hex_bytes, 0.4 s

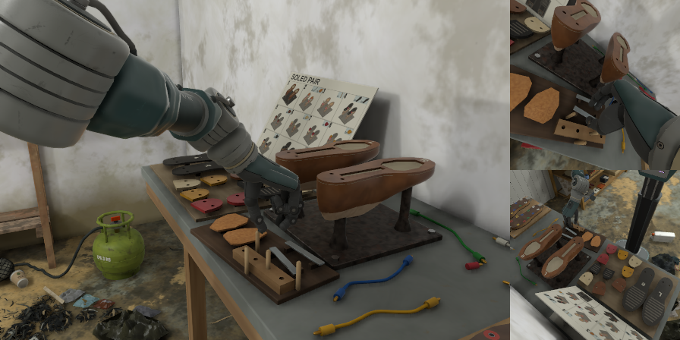R 29 321 672, 4 100 2, 92 -5 40, 20, tips 15 29 124, 24 63 125, 6 64 125, -10 40 66, -21 39 60. Base. Camera 1226, 0 32 95, 100 0 0

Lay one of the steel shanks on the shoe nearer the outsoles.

76B85D9947F0809813C918007F18068008117F9800800800800800800800800800800800800
